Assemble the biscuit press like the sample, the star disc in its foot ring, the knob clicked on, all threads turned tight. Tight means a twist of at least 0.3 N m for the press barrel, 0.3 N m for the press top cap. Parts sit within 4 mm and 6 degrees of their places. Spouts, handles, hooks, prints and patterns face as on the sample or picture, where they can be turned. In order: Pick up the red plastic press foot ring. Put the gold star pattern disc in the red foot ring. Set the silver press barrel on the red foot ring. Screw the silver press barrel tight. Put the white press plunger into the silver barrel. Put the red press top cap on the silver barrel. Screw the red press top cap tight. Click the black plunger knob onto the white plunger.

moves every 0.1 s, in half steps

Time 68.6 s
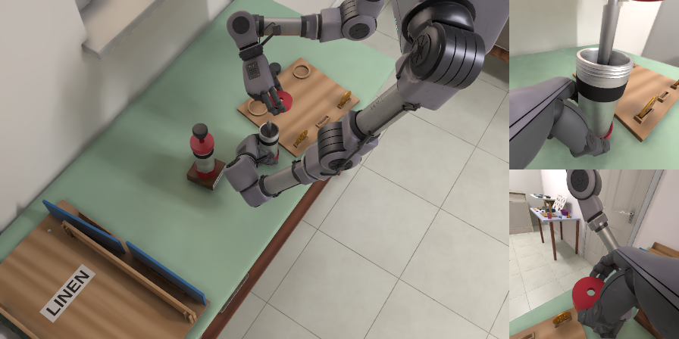C560 R513801479547588492498492400056t515510625i524581625m505581625r488542556l472540551e564769521 L507850468558577527542500409054t515488625i523421625m505418625r488457556l472460551e544763417

R457500437512512492500
R471524454510506497500
R486542475506502498500
R496550493
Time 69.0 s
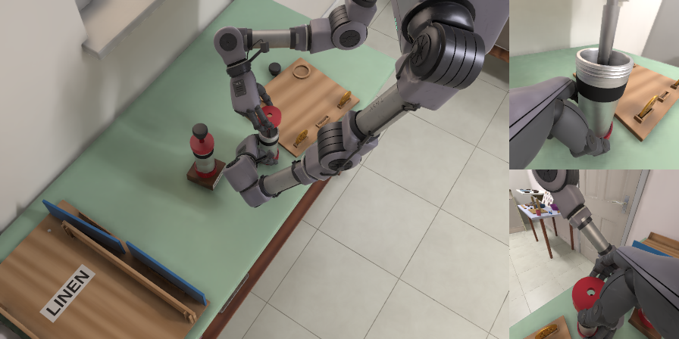C560 R506805468550586495492499400056t515510625i524581625m505581625r488542556l472540551e557767512 L507850468558577527542500409054t515488625i523421625m505418625r488457556l472460551e544763417

R500552503
R500540503
R500522500
hold
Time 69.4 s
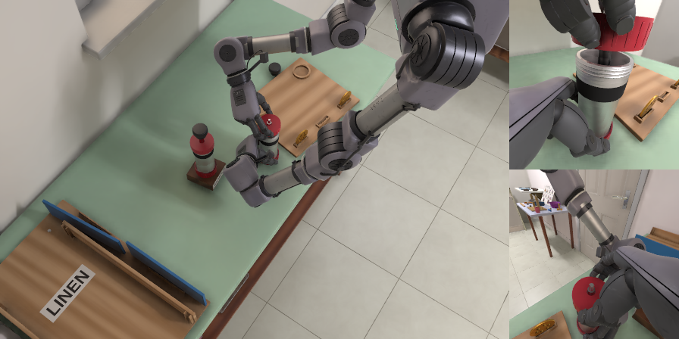C560 R506813468550586495492499400056t515510625i524581625m505581625r488542556l472540551e557767513 L507850468558577527542500409054t515488625i523421625m505418625r488457556l472460551e544763417

hold
R500498500501500502500
hold
hold
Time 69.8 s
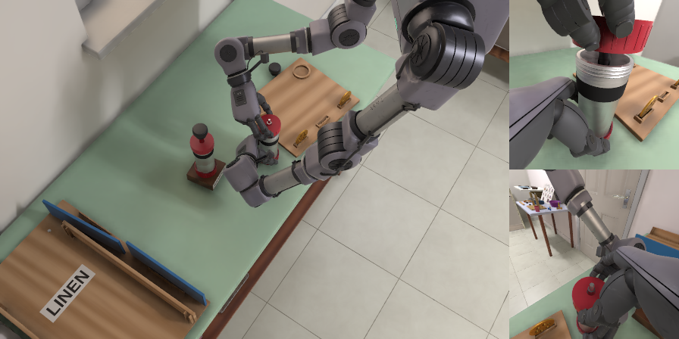C560 R506813468550587496492500400056t515510625i524581625m505581625r488542556l472540551e557767513 L507850468558577527542500409054t515488625i523421625m505418625r488457556l472460551e544763417

R500510497
R500518497
R500518497
R499512498500500503500
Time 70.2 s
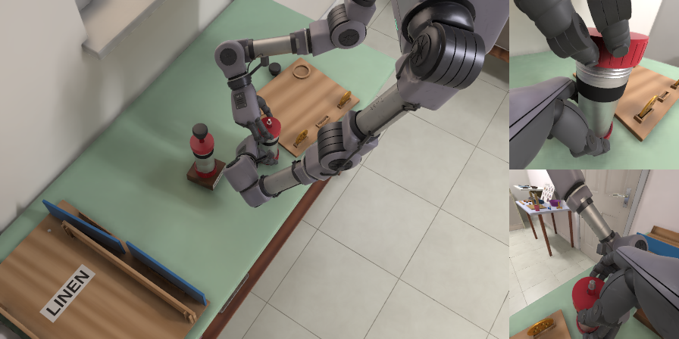C560 R506816468550587496492500400056t515510625i524581625m505581625r488542556l472540551e557767513 L507850468558577527542500409054t515488625i523421625m505418625r488457556l472460551e544763417

hold
R500502500
hold
hold
R501502502502512499500 L499500498500490500500
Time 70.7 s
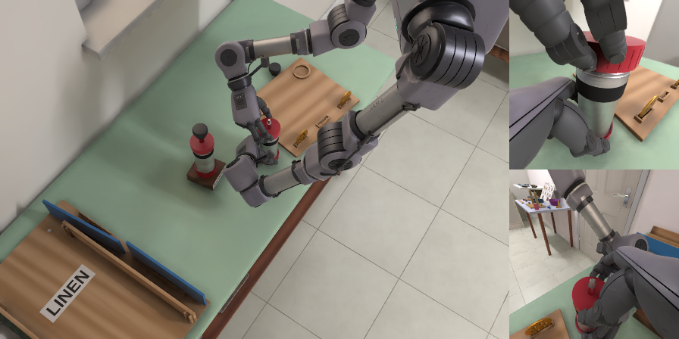C560 R506817468549587496492500400056t515510625i524581625m505581625r488542556l472540551e557767513 L507850468558577527542500409054t515488625i523421625m505418625r488457556l472460551e544763417

R500502503502526499500t502526496i499487498m500486497r500501499l500501500 L499500498500476500500t503469494i499515498m500514498
R504504505500550500500 L505500496502454499500
R504504507500574500500 L506500498502432499500
R509504511500594500500 L512502498500414500500t504470494i499514498
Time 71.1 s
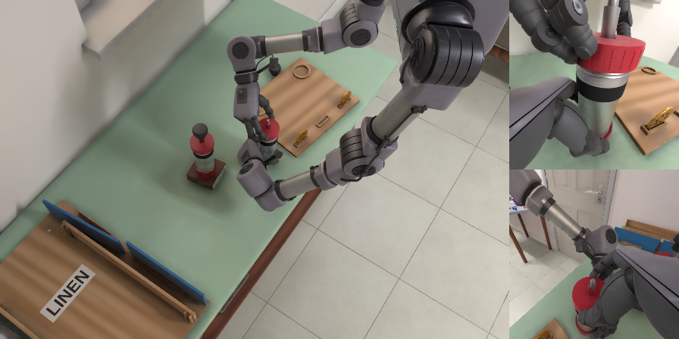C560 R505817468545587480459500409056t514510624i524580625m505581625r488543555l472540551e568770517 L507849468547576544568500427054t514488625i523420626m505418626r488457556l472460551e561769416

R511504509500604500500t502519498i499491499m500490498 L510500497500402500500
R512504508500598500500t501507500i500497500m500497500 L512500498500408500500
R507504505500590500500t500499500i500501500m500501500 L507500499500416500500t504471495m500515497
R504502505500566500500 L503500497500440500500
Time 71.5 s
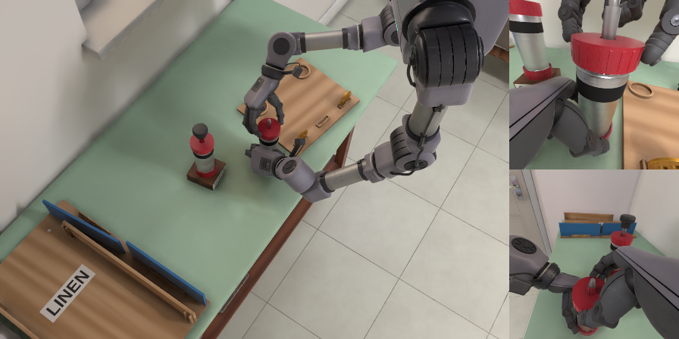C560 R506817469521587455410500457058t514508624i524581625m505581625r488543555l472540551e595769516 L507849469511577563599500483054t514488625i523420626m505418626r488457556l472460551e590770423

R504502502500536500500i500501500m500501500 L502500499500466500500
R499500498500508500500t500499500i500501500m500501500 L497500500500492500500t504471494
R496500498500482500500t500498500i500503500m500503500 L497500500500516500500
R495500497500452500500t500495500i501506500m500506500r500499503l500499502 L493500501500544500500
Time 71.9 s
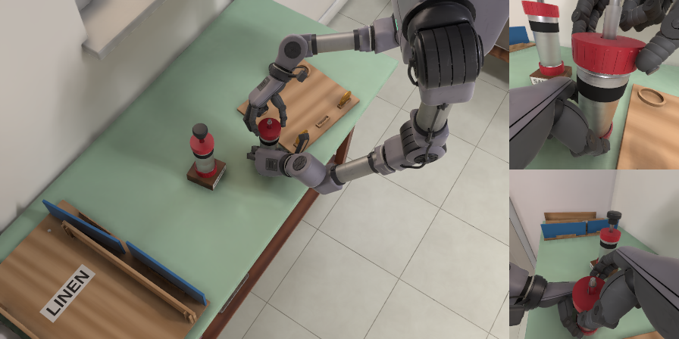C560 R507817469517587454406500466062t514507624i524583625m505584625r488543555l472540551e598768515 L507849469505576564600500492054t515488625i523420626m505418625r488457556l472460551e593769425

R493500495500426500500t501497500r500497506l500499504 L493500501500568500500
R490500495500408500500t501499500m500503500r500498507l500499504 L491500502500586500500
R490500495500396500500t501502500i500497500m500498500r500498508l501498507 L491500502500596500500
R493498495499400498500t501505500i499494500m500495500 L494500502502594499500
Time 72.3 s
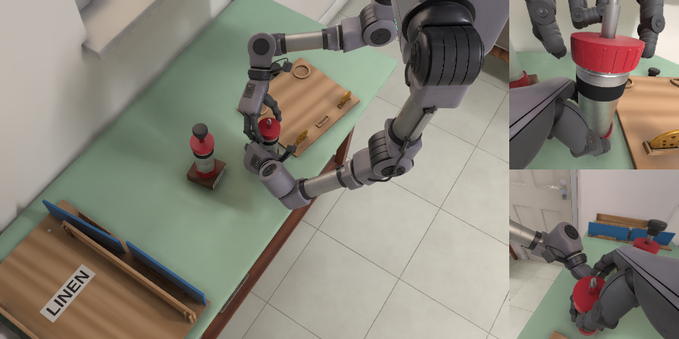C560 R506818468541587473444500417069t515504624i524588625m505588625r489540563l473539556e575770518 L507850469538577551579501439054t516488625i523420626m505418625r488457556l472460551e570770417

R496498495499412498500t500505500m500495500 L495500504500584497500
R500498497499436498500t500505500i499494500m500495500l500500501 L500498503500560497500
R500498497499462498500t500505500i499495500m500495500 L501498502499534498500
R503500500500492497500t500499500i500499500m500499500 L506500500499508498500
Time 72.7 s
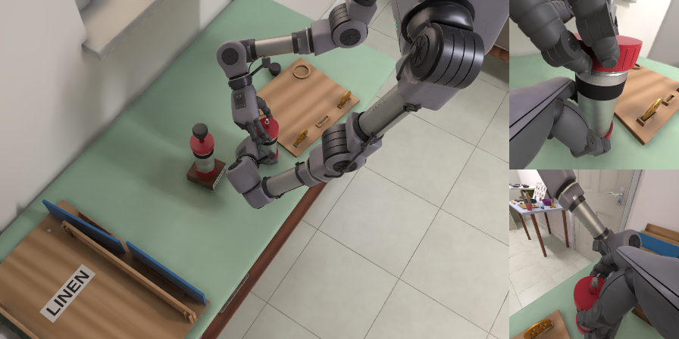C560 R506818468549587494488500401059t515508624i524581625m505583625r489540566l473538560e558767514 L507849468557577529546500411054t516488625i523420626m505418625r488457556l472460551e546764417

R503502503502518499500t500509500i500497500m500497500r500500499l500500499 L504500499500484500500
R504502505500548500500t501518499i499493500m500493499r500500497l500500497 L505502496500456500500
R505502506500574500500t502525497i499489499m500489498 L506502495500432500500
R506502508500594500500m500488497r500500497 L509502495502412499500
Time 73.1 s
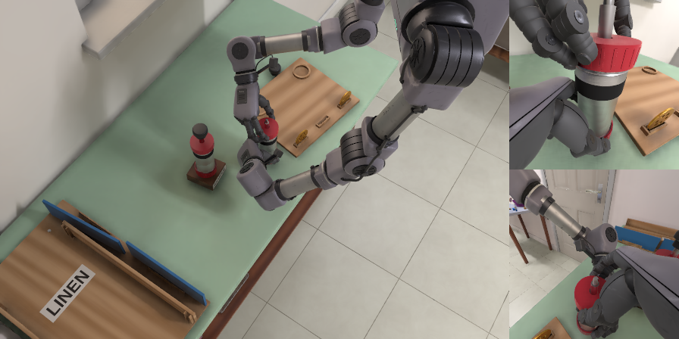C560 R506818468546587479459500409056t515511625i524581625m505583625r489540564l473538557e568770517 L507849468547577544568500427054t516488625i523420626m505418626r488457556l472460551e562769416

R509502508500602500500t501518498i499490499m500490498l500500499 L510500497502404499500
R508502506500600500500t500505500i500497500m500497500r500500501l500500501 L509500495500406500500t501472495m500514497
R507502505500590500500t500499500i500501500m500501500 L507500496500416500500
R505500503501564502500t500499500 L503500497498440501500
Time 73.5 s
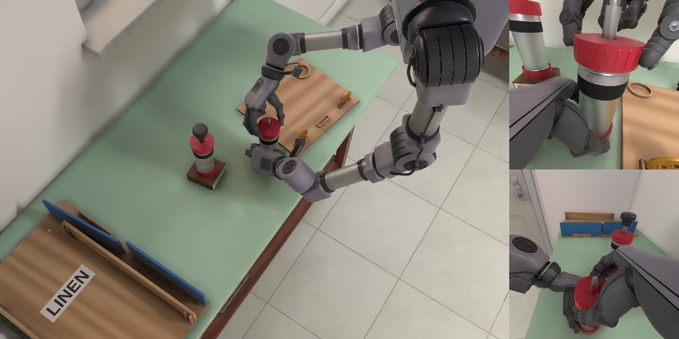C560 R507818469523586455410501456058t515510625i524581625m505583626r489540563l473538558e594769517 L507849469512576564598500482054t515488625i523420626m505418626r488457556l472460551e589770423

R501500502501540502500t500499500i500501500m500501500 L500500497498462501500
R499500498500518503500t500499500i500501500m500501500 L499500498500482500500
R497500500498506501500t500497500i500503500m500503500 L499500498500494500500
Rt500496500i500504500m500504500
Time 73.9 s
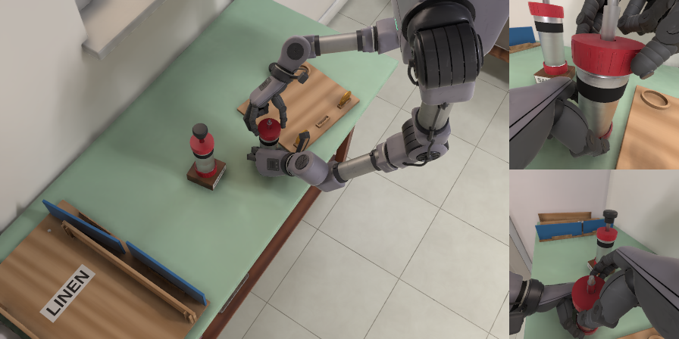C560 R507818469513586451403500474062t514507625i524584625m505585625r489540564l473538558e601767514 L507849468500577564600500500054t514488625i523420626m505418625r488457556l472460551e595769427

R500500500t500497500
R500500500500498500500t500499500i500503500r500500501l500500501
R499500498500488500500 L498500501500510500500t504471495
R499500498500476500500r500500502l500500501 L496500501500524500500
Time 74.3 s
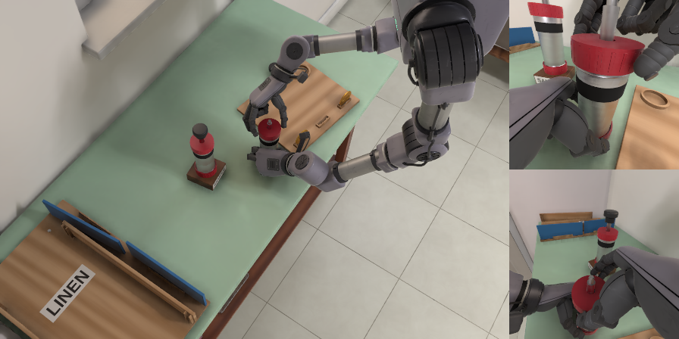C560 R507818469515586452404500471068t514505625i524588626m505588625r489540565l473538559e600768515 L507850469502577564600500497054t514488625i523420626m505418625r488457556l472460551e594769426

R495498497500452500500l500500501 L493500501500546500500
R493500495500426500500 L493500501502568499500
R489498493500406500500 L491500502502586499500
R490498495500396500500t501501500i500499500m500498500 L493500501500598500500
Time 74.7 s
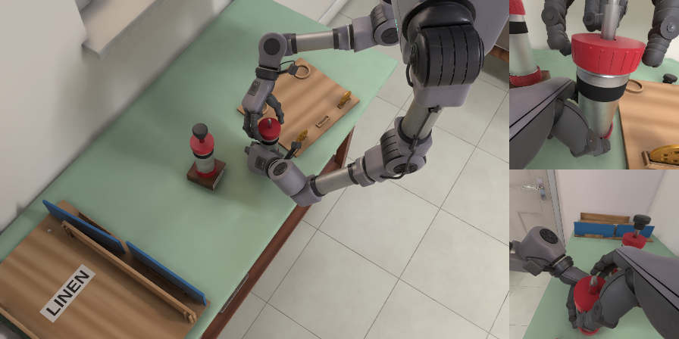C560 R507818468535587465429500429068t514505625i524588626m505588625r489540566l473538559e582771518 L507850469529577557589500454054t516488625i523420625m505418625r488457556l472460551e578771418

R493498495500400500500t501504500i500496500m500495500 L494500502500594500500
R498498494500412500500 L497500503500582497500
R500498494502436499500t500504500i500495500m500495500 L500498503500560497500
R499498496502462499500t500499500i500495500m500495500 L501498502499534498500t501471494
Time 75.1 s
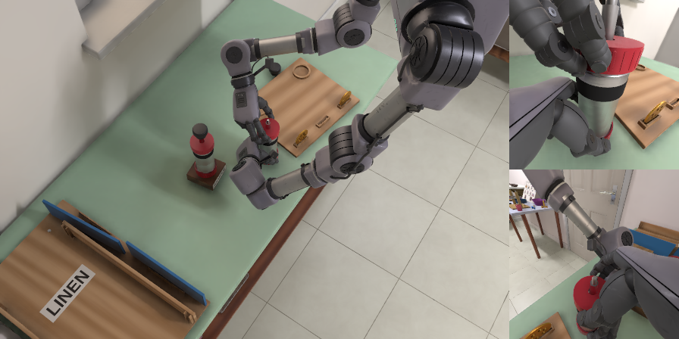C560 R506818468549587492483500401061t515508625i524584626m505584626r489540566l473538559e560768514 L507849468556577532550500413054t516488625i523420625m505418625r488457556l472460551e549765417

R503500500500492497500i500495500m500499500 L504500502499508498500
R501500502499518498500i500495500 L503500500500484500500
R504502505500548500500i500495500m500501500 L505502496500456500500
R506504508500574500500t500508500i500497500m500495499r500500499l500500499 L506502495502432499500
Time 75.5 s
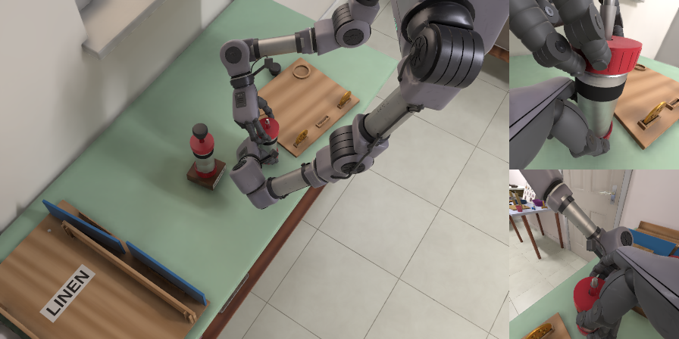C560 R506818468548587487473500404060t515506625i523580626m505583626r489540566l473538559e563769515 L507849469552577537558500418054t515488625i523420626m505418625r488457556l472460551e555767417

R508504509500594500500t501518499i500493499m500491498r500500497l500500497 L509502495502414499500
R508502509500604500500t501521498i499492499m500489498 L509500495500402500500
R508500506500600500500t501514499i500496499m500494499r500500499l500500499 L509500495500406500500
R507500505501590502500t500503500i500503500m500501500r500500501l500500502 L506500495501416502500
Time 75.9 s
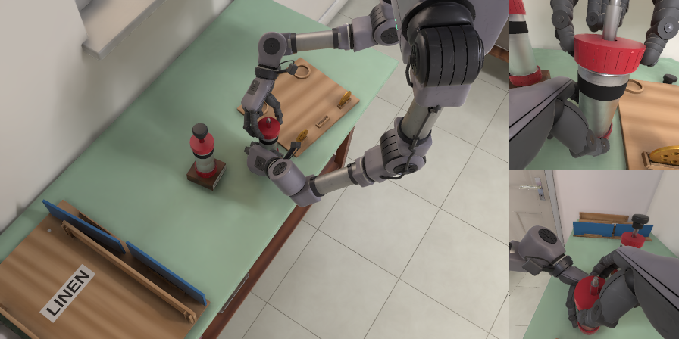C560 R507818468529586459417501444056t515510624i523580625m505582625r489540563l473538557e589770518 L507849469520576561595499469054t514488624i523420626m505418625r488457556l472460551e585770420

R503500503501562502500t500496500i501508500m500506500r500500503 L502500496498440501500
R501500502500538503500t500495500i501508500m500506500l500500502 L500500497498462501500
R497500500498508501500t500495500i501507500m500505500 L497500500500492500500
R497500497500480500500i500503500 L497500500500518500500
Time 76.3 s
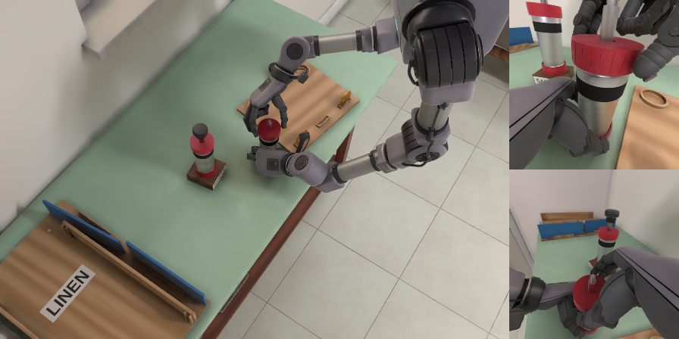C560 R507818469515586452404500471067t515506624i524588625m505588625r489540566l473538559e600768514 L507850469502576564600500497054t514488624i523420626m505418625r488457556l472460551e594769426

R492498496500452500500t500499500i500501500m500501500 L493500501500544500500
R492500496500426500500i500499500 L493500501500568500500
R489500496500406500500t500501500m500499500 L491500502500588500500
R492498494500396500500i500499500m500498500 L491500502500598500500
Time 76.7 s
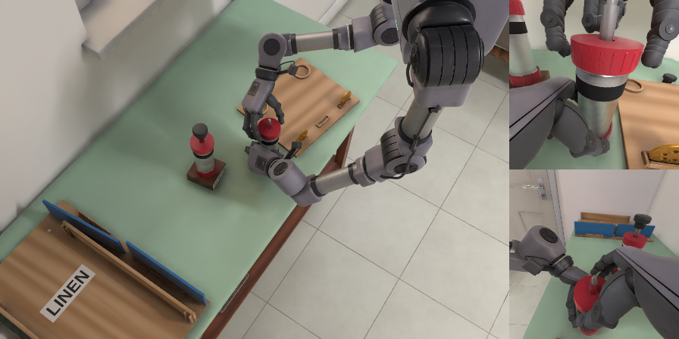C560 R507819468536587465430500429069t515505624i524589625m505589625r489540566l473538559e582771518 L507850469529577557588501453054t515488625i523420626m505418625r488457556l472460551e578771418

R493496495500402500500t500505500i500496500m500495500 L493500501500592497500
R498498494500412500500i500495500m500495500 L498500501500582497500
R499498496499436498500t500504500m500495500 L501498502502560499500
R499498496500462497500t500499500i500495500m500495500 L501498502500536500500
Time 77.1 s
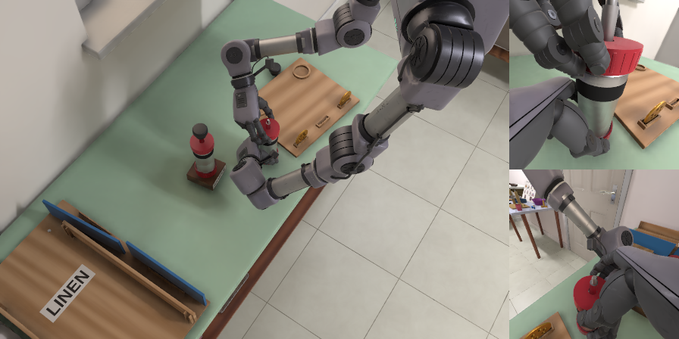C560 R506818468549587491483500401061t515508624i524584625m505584625r489540566l473538559e560768514 L507849468556577532550501413054t515488625i523420626m505418625r488457556l472460551e549765417

R503500500502492499500i500495500m500499500 L503500500499508498500
R503500503500518500500i500495500 L503500500499484498500
R504502505500548500500i500500499m500499500 L506500498500456500500
R505502506500574500500t500509500i500497500m500495499r500500499l500500499 L506500495500432500500
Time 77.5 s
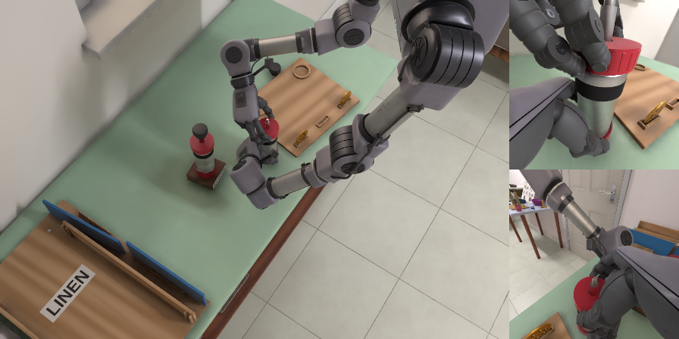C560 R506818468548587486472500404060t515506624i524581625m505583625r489540566l473538559e563769516 L507849469552577537558500418054t514488624i523420626m505418625r488457556l472460551e555767417

R509504508500592500500t501519499i499493499m500491498r500500497l500500497 L509502495502414499500
R509502508500602500500t501522498i499490500m500489498 L507500496503404500500
R506502508500598500500t501515499i500495500m500494499r500500499l500500499 L507500496500408500500t504472495m500515497
R507500505498588501500t501504500i500502500m500501500r500500501l500500502 L506500495500418500500
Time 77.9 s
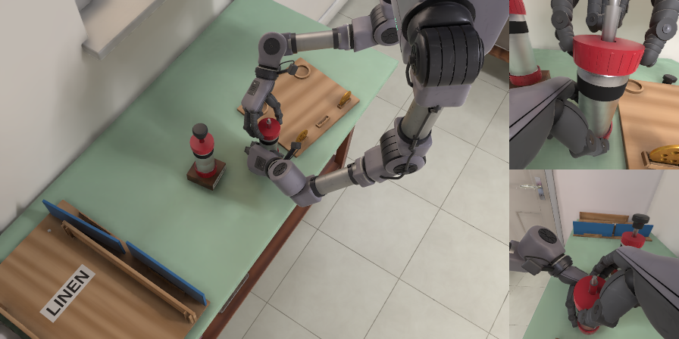C560 R507818468529586459417501444056t515510625i524581626m505582625r489540564l473538557e589770518 L507849469520576561595500469054t514488624i523420626m505418625r488457556l472460551e585770420

R504500505500564503500t500496500i501507500m500506500r500500502l500500503 L502500496498440501500
R503500500501538502500t500495500i501507500m500506500r500500502 L500500497498462501500
R499500498500518500500t500494500i501506500m500505500 L499500498500482500500
R499500498500506500500t500497500i500502500m500502500 L500500500500494500500
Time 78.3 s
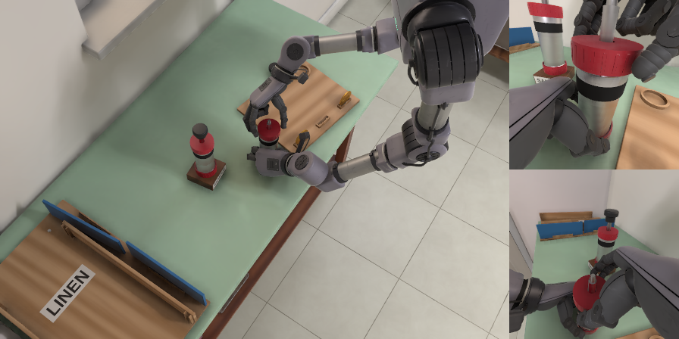C560 R507818469514586452404500473067t515506625i524588626m505588625r489540566l473538560e601767514 L507850469500576565600500499054t515488625i523420626m505418625r488457556l472460551e595769427

Rt500499500
Rt500501500
R500500500500498500500
R500500500500488500500 L497500500500510500500
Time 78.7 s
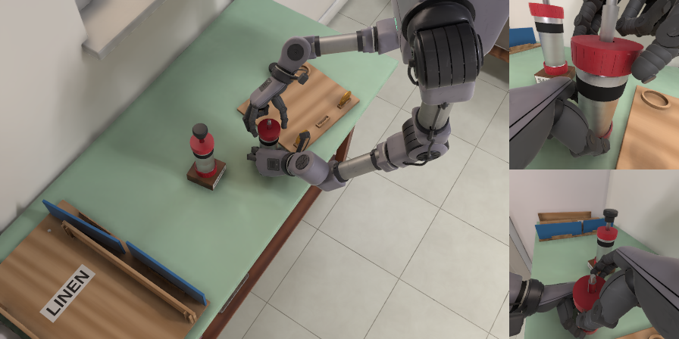C560 R507818469513586452404500474069t515505625i524589626m505589625r489540566l473538560e601767514 L507850469500577564600500500054t515488625i523420626m505418625r488457556l472460551e595768427

R497500500500474500500 L497500500500524500500
R493500498500450500500 L493498501500546500500
R492500496500428500500 L493500501502568499500
R490498495500408500500 L491500502502586499500
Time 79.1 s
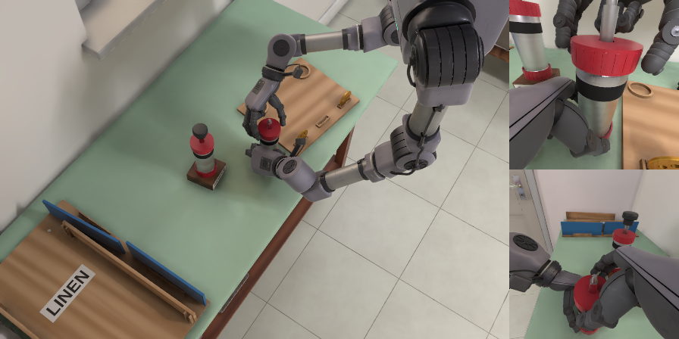C560 R507819468529587459418500443068t515505625i524589626m505589625r489540566l473538560e589770518 L507850469519577561595501469054t515488625i523420626m505418625r488457556l472460551e585770420

R490498495500398500500i500499500m500498500 L491500502499596498500
R492498494500400500500t500504500i500496500m500495500 L494500502499592498500
R495498494499414498500i500496500m500495500 L497500503500580497500
R500498494500436497500t500504500i500496500m500495500 L501498502500560497500
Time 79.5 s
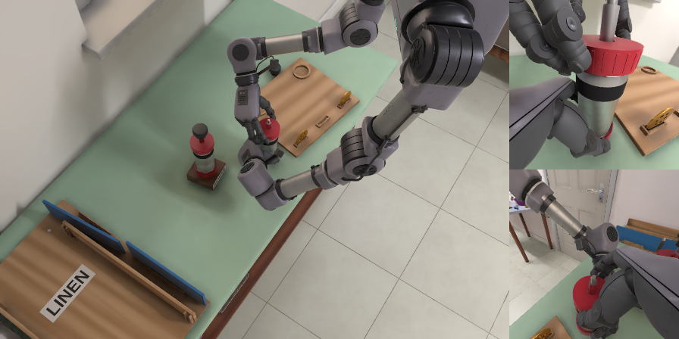C560 R506819468548587487474500403063t515507625i524586626m505585625r489540566l473538560e563769516 L507850469552577537557500418054t516488625i523420625m505418625r488457556l472460551e554767417

R500498497502464499500t500499500i500495500m500495500 L501498502502536499500
R503500500500492500500m500495500 L504500502500508500500
R503502503500518500500i500495500m500501500 L501500502500482500500
R505502506500548500500i500495500m500502500 L504500499499456498500
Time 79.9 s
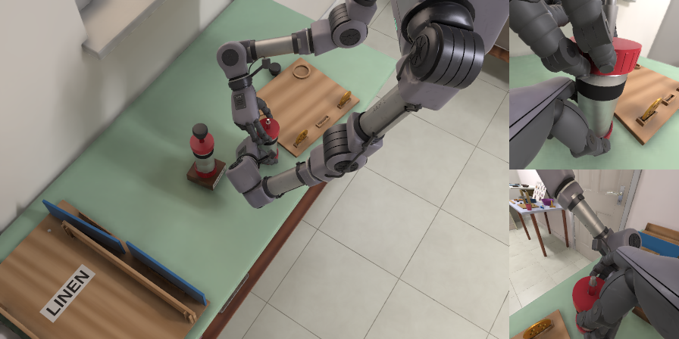C560 R506818468549587492483500401060t515506625i524581626m505582626r489540566l473538560e559768514 L507849469556577532550500413054t516488625i523420625m505418625r488457556l472460551e549765417

R505502506500574500500i500495500 L506500495500432500500
R506502508500594500500t500505500i500498500m500496500 L509502495500414500500
R508502506500604500500t500510500i500497500m500494499r500500499l500500499 L509500495502404499500
R506502508500600500500t500507500i500500499m500497500 L506500495501406502500
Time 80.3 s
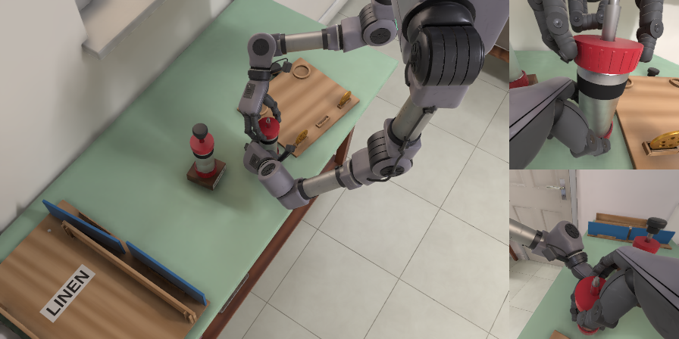C560 R507819468535587465429501430058t515508625i523579626m505582626r489540566l473538560e582771518 L507849469530576557588499453054t516488625i523420626m505418625r488457556l472460551e578771418

R505500506500588500500t500501500i501505500m500503500 L506500495501416502500t501471495m500514497
R505500503498562501500t500497500i501509500m500506500r500500501l500500501 L505500496500440500500
R501500502500538503500i501508500l500500501 L500500497500464500500
R497500500501508502500i501506500m500504500 L497500500498492501500
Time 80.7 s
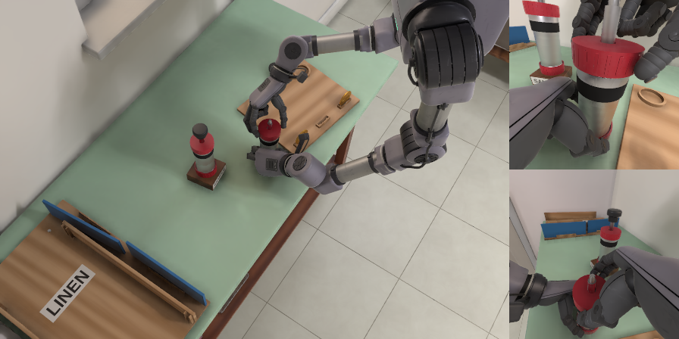C560 R507819469515586452404500471065t515506625i524587626m505587625r489540566l473538560e600768515 L507849469502576565600500497054t514488625i523420626m505418625r488457556l472460551e594769426

R496500498500482500500i500502500m500501500 L497500500498516501500
R495500497500452500500 L493500501500544500500
R493500495500426500500i500499500 L493500501500570500500
R489498493500406500500 L491500502500588500500
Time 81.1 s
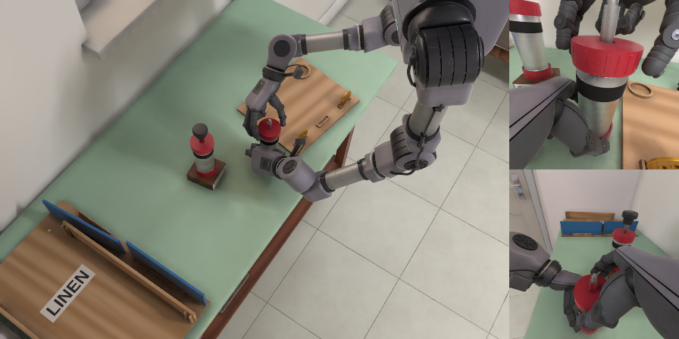C560 R507819468529587459418500443068t515505625i524589626m505588626r489540566l473538560e589770518 L507850469520577561595500469054t515488625i523420626m505418625r488457556l472460551e585770420

R490498495500396500500t500501500i500499500m500498500 L491500502500596500500
R493498495500400500500t500504500i500496500m500495500 L494500502500594497500
R495496494499414498500i500496500 L496500501500582497500
R499498496500436497500t500504500i500496500m500495500 L500498500502560499500
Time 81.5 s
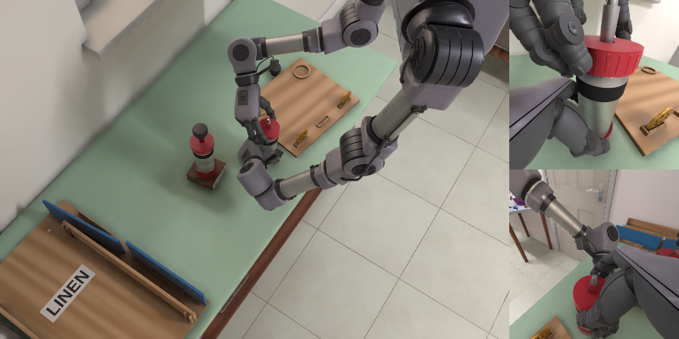C560 R506819468548587487473500404062t515508625i524586626m505584626r489540566l473538560e563769516 L507850469553577537557500418054t515488625i523420625m505418625r488457556l472460551e554767417

R500498497499462498500t500498500i500496500m500495500 L501498502500534500500
R504500499500490500500i500495500m500499500 L504500502499508498500
R504500502500518500500i500495500 L503500500499484498500
R504502505502550499500i500495500 L505502496500456500500
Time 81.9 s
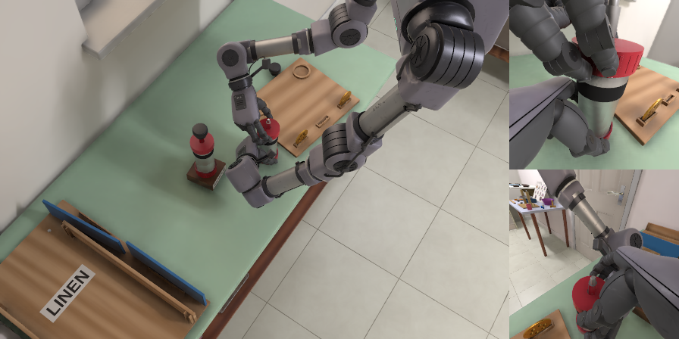C560 R506819468549587492483500401061t515506625i524581626m505583626r489540566l473538560e559768514 L507849469556577531549500413054t514488625i523420626m505418625r488457556l472460551e549765417

R504502507502574499500t501504500i500498500m500497499 L506500495500432500500
R508504509500594500500t501513499i500495499m500492498r500500498l500500498 L509500495500412500500
R508502509498604501500t501517499i500493499m500491498r500500497 L509500495501402502500
R509500508498602501500t501511500i500497500m500495500r500500498 L509500495501406502500
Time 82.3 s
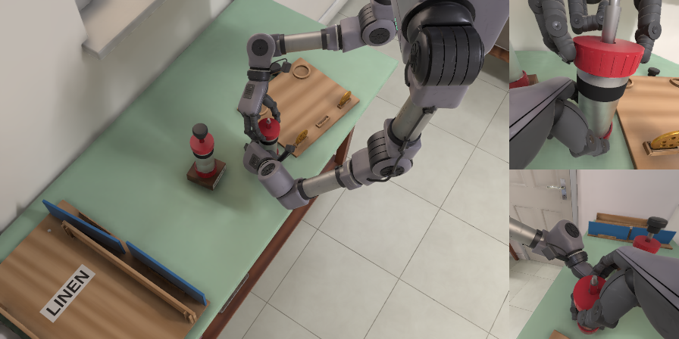C560 R506819468536587465429501430057t515509624i523580625m505581625r489540565l473538558e582771519 L507849469530577557589500454054t514488625i523420626m505418625r488457556l472460551e578771418

R507500505500590500500t500502500i500503500m500502500r500500501l500500501 L506500498501416502500
R503500503500564500500t500497500i501508500m500506500r500500502 L502500496500440500500
R501500502501540502500t500496500i501508500m500506500r500500502 L500500497500462500500t504471494
R497500500500520503500t500495500i501506500m500505500 L499500498500482500500
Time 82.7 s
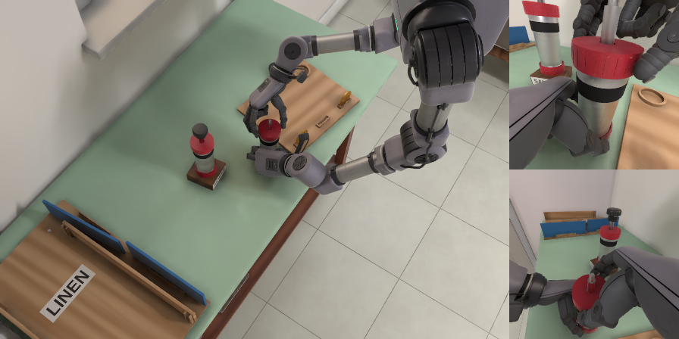C560 R507819469515586452404501471064t515507624i524587625m505587625r489540566l473538559e600768514 L507849468502576565600500497054t514488625i523420626m505418625r488457556l472460551e594769426

R499500498t500498500i500502500m500502500
R500500500500500500500 L498500501500498500500
Ri500499500
hold
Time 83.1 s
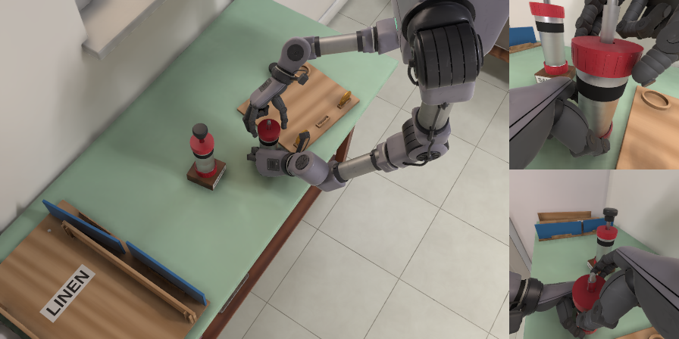C560 R507819469513586452403500474069t515505624i524589625m505589625r489540566l473538559e601767514 L507850468500576565600500500054t515488625i523420626m505418625r488457556l472460551e595768427

R500500500500498500500 L498500501500502500500
R499500498500490500500 L498500501500510500500
R497500500500476500500 L497500500500524500500
R493498498500450500500 L494500500500546500500
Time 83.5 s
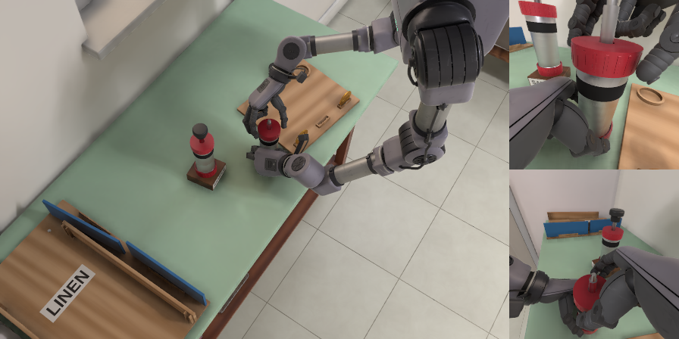C560 R507819469519587454408500462068t515505624i524588625m505589625r489540566l473538559e598768515 L507850469508577564599500488054t515488625i523420626m505418625r488457556l472460551e593769425

R492498496500426500500 L493500501500568500500
R489498493500408500500 L491500502500586500500
R492498494500396500500t500501500i500498500m500498500 L493500504502596499500
R492498494500398500500t500505500i500495500m500495500 L494500502500594497500
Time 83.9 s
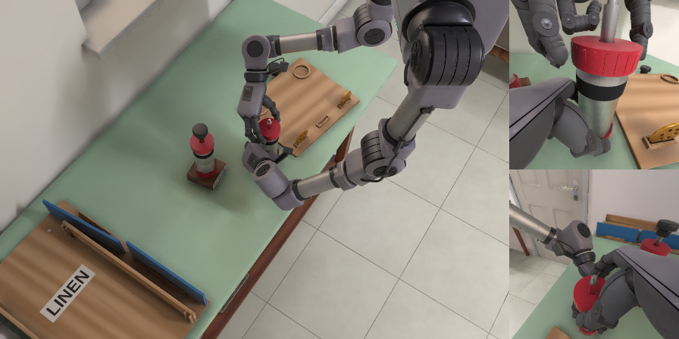C560 R506819468543587476452500412067t515505624i524587625m505588625r489540566l473538559e575770518 L507850469543577548574501432054t516488625i523420626m505418625r488457556l472460551e570770417

R495496494499414498500m500495500 L496500501499582498500
R502498496500436497500t500499500i500495500m500495500 L501498502499560498500
R500498497502462499500t500498500i500495500m500495500 L503498503500536497500
R503500500500490500500i500495500m500495500 L504500502500510497500
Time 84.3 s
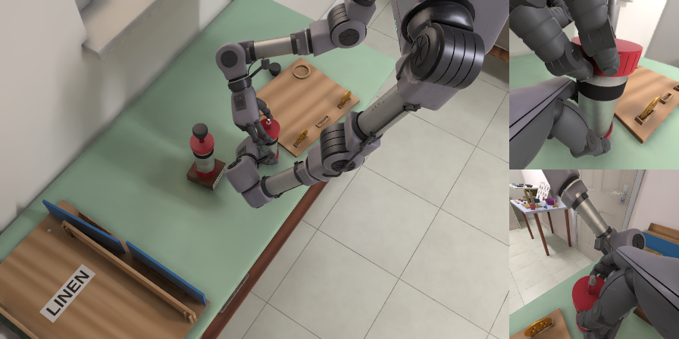C560 R506819468550587495489500401060t515506624i524581625m505582625r489540566l473538559e557767514 L507849468558576529544500410054t516488625i523420626m505418625r488457556l472460551e546764417

R503502500500514500500i500495500m500495500 L503500500500488500500
R503502503500538500500i500499500m500499500 L503500497500466500500
R505502506500556500500t500510500i500497500m500496499r500500499 L505500496500448500500t501471495
R505502509500570500500t501519499i500493499m500492498r500500497l500500498 L505500496500432500500
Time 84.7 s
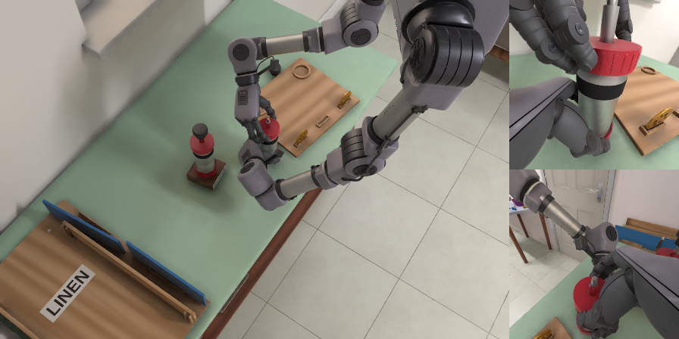C560 R506819468546587480460500408058t515507624i523579626m505581625r489540566l473538559e566769516 L507849469548577543567500426054t515488625i523420626m505418625r488457556l472460551e558768417

R505502506500578500500t501517499m500492498r500500498 L506500495500426500500
R505502506500578500500t500503500i500498500m500497500r500500501l500500499 L506500495500428500500
R505500506500568500500t500497500i500501500m500501500l500500501 L505500496501436502500
R503500503500550500500t500496500i500501500 L500500497501452502500
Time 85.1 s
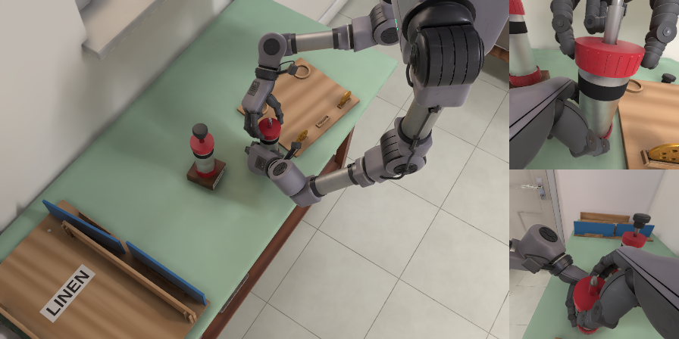C560 R507819469530586460420500440060t515506624i523580625m505582625r489540566l473538558e586770518 L507849469522576561594500465054t514488625i523420626m505418625r488457556l472460551e581771419

R501502502500530500500i500501500m500501500 L499500498500472500500
R497500500500506500500t500497500i500501500m500501500l500500501 L496500498500494500500
R497500500500484500500t500496500i500503500m500503500 L497500500500512500500
R496500498501462502500t500497500i500503500 L496500501500534500500
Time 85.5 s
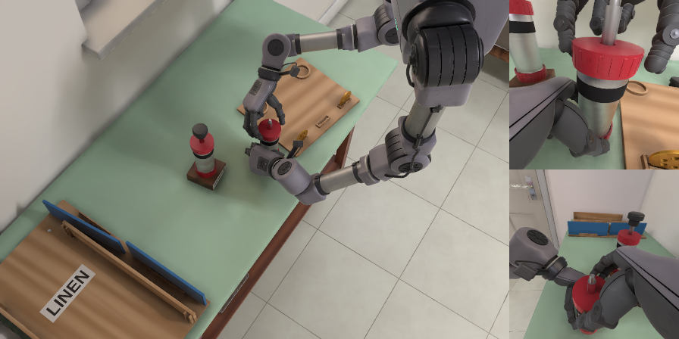C560 R507819469531586460420500440066t515502625i524583626m505584625r489540566l473538559e589770518 L507849469522576561594500466054t514488625i523421626m505418625r488457556l472460551e584770420

R496500495501444502500t500499500 L494500502500552500500
R492498494500430500500t500502500i500503500m500502500 L493500501500566500500
R492498494499422498500t500501500i500499500m500498500 L494500502500574500500
R495498494499422498500t500504500i500496500m500495500 L497500503500572500500
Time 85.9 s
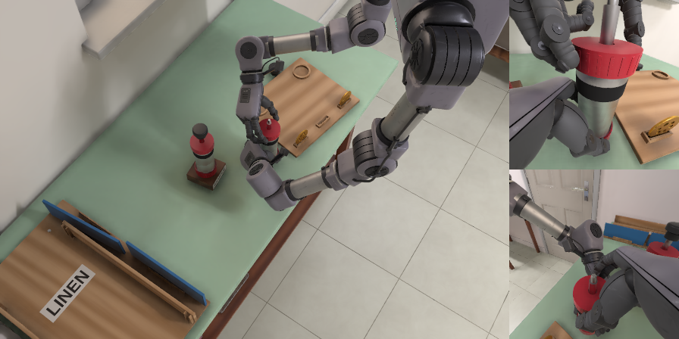C560 R506819468546587480460500408067t515503624i524585626m505585625r489540566l473538559e571770517 L507850469547577543567500426054t515488625i523421626m505418625r488457556l472460551e565769417

R498498494500430500500t500505500 L497500503500564500500
R499498496500452500500i500495500m500495500 L501500502500546497500
R500498497500470500500t500505500i500495500m500500499 L503498500500530497500
Rt500501500i500499500m500499500 L503498500500516500500
